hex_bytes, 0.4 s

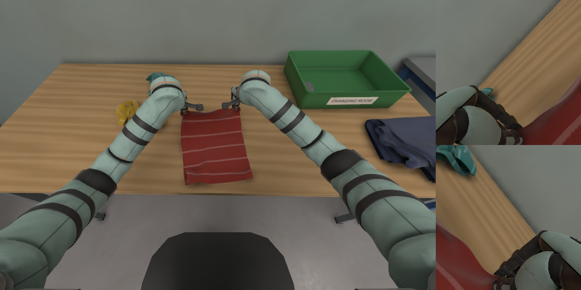R 65 444 469, -1 99 10, -17 -10 98, 0, tips 12 32 105, 18 41 105, 4 40 105. L -124 443 446, -1 99 11, 9 11 -99, 0, tips 12 -34 105, 18 -43 106, 2 -40 104. Base. Head 0 48. Camera 534, 0 84 55, 100 0 0

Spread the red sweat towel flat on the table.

7D16565177257EA904FFF80080080080080080080080080083C8E653C8D5821900FFF800800800800800800800800800800800800800800
